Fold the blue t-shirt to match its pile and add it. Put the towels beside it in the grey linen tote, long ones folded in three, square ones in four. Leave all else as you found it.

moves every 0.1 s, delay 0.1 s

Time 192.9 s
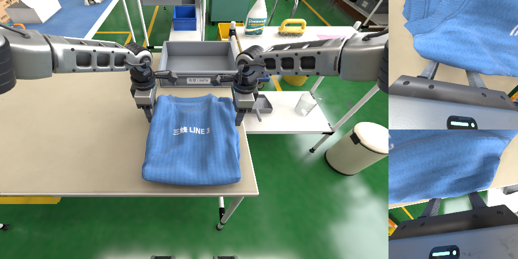C553 R537617350500600500500500600062e578531300 L459616353500600501500501400062e421531299 E500553

R523494499 L476496497
R527489496 L473488494
R525477488 L475476486
R520467480 L481467477
R518461476 L484461473e470467482
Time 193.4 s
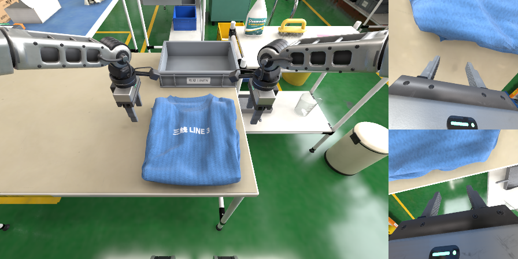C553 R549607345500600501500499600062e592524294 L447607347500600500500500400062e408523294 E500553

R517461475e528473480 L484461472e471470479
R517461475 L484461473e472475477
R516463477 L485464475
R510477485 L491477484
R504492495 L497492494
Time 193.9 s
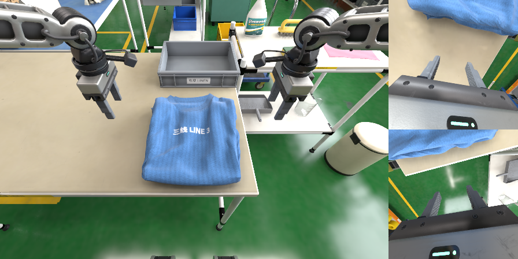C553 R557589334500600501500499600062e605513284 L440589334500600501500501400062e394511283 E500553

hold
hold
hold
B500500503
L500500500 B500500510
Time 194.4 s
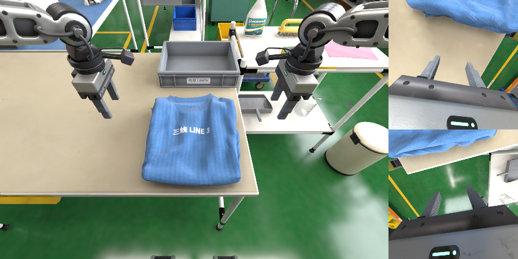C553 R557589334500600500500500600062e605513283 L440589334500600500500500400062e394511283 E500553

B500500518
B500500525
R499500500 L499500500 B500500531
B500500538
B500500545
